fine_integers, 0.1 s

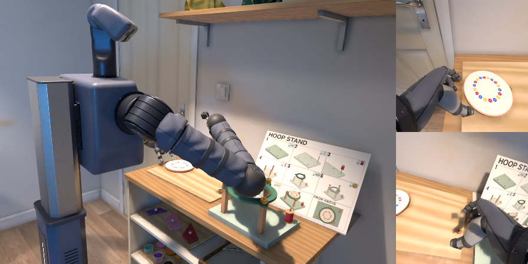R 509 -63 155, -5 35 -93, 99 -12 -10, 53, tips 15 1 124, 15 93 125, 6 43 74, -10 40 67, -21 39 60. L 519 331 47, 22 -53 -82, -92 -38 0, 53, tips 15 0 125, 15 -93 125, 6 -43 74, -10 -40 66, -21 -39 60. Base. Camera -348 -893 600, 64 72 -26, 76 -65 4
50896,-6287,15531,-21294,-18454,-2785,5278,1497,53,12442,1479,9313,12543,604,4348,7393,-964,3987,6653,-2098,3869,5996,51935,33109,4706,22551,-15074,7165,5301,1473,-5,12478,1528,-9302,12517,621,-4310,7417,-976,-4032,6597,-2111,-3885,5960,0,0,0

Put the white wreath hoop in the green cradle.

52547,-1479,14463,-19907,-19288,-3272,5273,1480,57,12444,1480,9307,12546,605,4338,7392,-968,3982,6641,-2119,3915,5961,51933,33118,4718,22553,-15060,7164,5292,1455,-9,12481,1452,-9312,12483,622,-4311,7427,-984,-4084,6541,-2089,-3919,5963,0,-2,0
